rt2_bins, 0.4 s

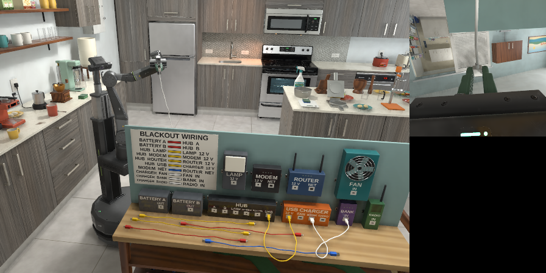R 420 20 591, 69 -70 -18, 71 70 1, 16. Base. Camera 1716 -1489 983, -49 78 -40, 84 54 2

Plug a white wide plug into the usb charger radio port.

0 129 130 128 128 128 128 255 128 122 131
